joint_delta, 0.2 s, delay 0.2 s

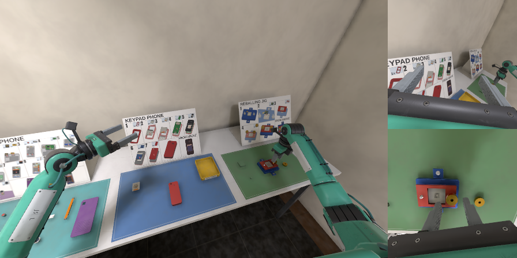R joints 27 41 -5 78 40 -104 155, 590 -555 890, 0 -1 -100, 35 -94 1, 42. L joints 17 38 -9 121 -105 41 -13, 604 195 1167, 68 -73 -7, -72 -68 14, 110. Torso joints 723. Base. Camera 140 -13 1525, 77 -11 -63, -14 -99 0

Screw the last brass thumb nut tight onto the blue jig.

R525568426483589529111500 B500500500
